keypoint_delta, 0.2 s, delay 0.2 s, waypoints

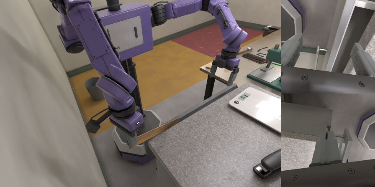R -84 413 272, 0 100 -9, -74 6 67, 2. L 349 496 650, -10 99 -6, 50 0 -86, 93. Camera 1387, -8 64 77, 99 13 0

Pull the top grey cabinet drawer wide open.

R492482512494501502501501496 L490544493519501512519501512
